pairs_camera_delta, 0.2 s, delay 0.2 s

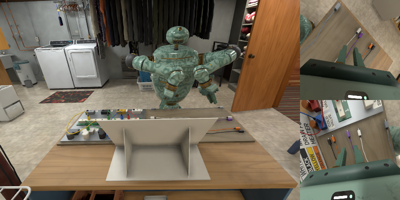R 69 38 851, -36 84 40, 11 -39 91, 24. L 399 10 892, 49 80 33, 40 13 -91, 21. Base. Camera 537, -3 -90 -43

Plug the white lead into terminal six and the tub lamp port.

R: position x=-34 y=+10 z=+50 rotation rx=+3.3 ry=-12.4 rz=+21.5 grip=+2 | L: position x=+64 y=+29 z=+1 rotation rx=+16.5 ry=+24.0 rz=-11.6 | base forward=+0 left=+0 turn_left=+0.0
